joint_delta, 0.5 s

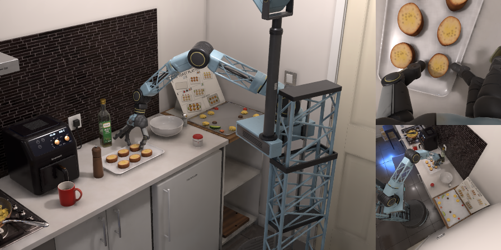R joints -46 61 -8 73 34 47 -14, 631 611 45, -15 25 -95, 84 54 1, 61, tips 0 -43 176, 30 123 159, 0 41 178, -30 123 159. Torso joints 656. Camera -1778 1578 1354, 80 -43 -42, -48 -88 0

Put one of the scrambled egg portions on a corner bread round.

R525405500606484496472503t500498500i500501498m500502500r500502498
